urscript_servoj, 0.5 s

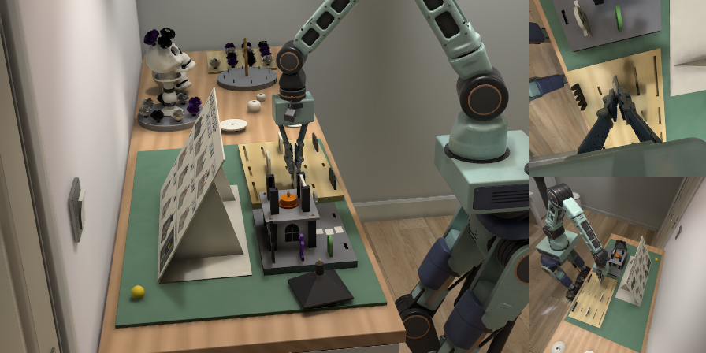R joints 12 25 -5 114 2 41 68, 450 -124 88, 0 -1 -100, 100 8 0, 4. Torso joints 382. Base. Camera 637 1653 918, -6 -90 -43, -100 8 -4
servoj([0.2110, 0.4296, -0.0822, 1.9983, 0.0391, 0.7081, 1.1801])
rq_move(247)
set_torso([0.382])
set_base([0.000, 0.000, 0.0000])

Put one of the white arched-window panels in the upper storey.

servoj([0.1846, 0.3306, -0.0066, 1.9550, -0.0093, 0.8539, 0.9823])
rq_move(255)
set_base([0.000, 0.000, 0.0001])
